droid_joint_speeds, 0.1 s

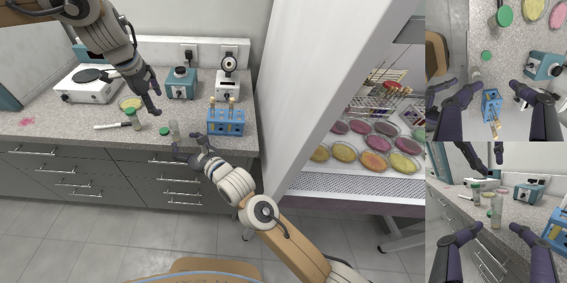R joints 14 -6 -48 94 4 -30 94, 457 126 54, 72 67 -21, 68 -73 0, 47, tips 0 -32 146, 0 32 147. L joints 117 27 -107 92 -70 5 -14, 517 202 156, 38 -9 -92, 91 19 36, 46, tips 0 32 146, 0 -31 146. Torso joints 524. Camera 97 8 480, 65 5 -76, 8 -100 0

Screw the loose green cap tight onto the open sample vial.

[0.00, 0.00, 0.00, 0.01, 0.00, -0.02, 0.00, 0.63, 0.000, 0.000, 0.000, 0.000, 0.000, 0.000, -0.12, -0.39, -0.26, -0.84, -0.10, 0.52, 1.42, 0.63, 0.000, 0.000, 0.000, 0.000, 0.000, 0.000, -0.004]
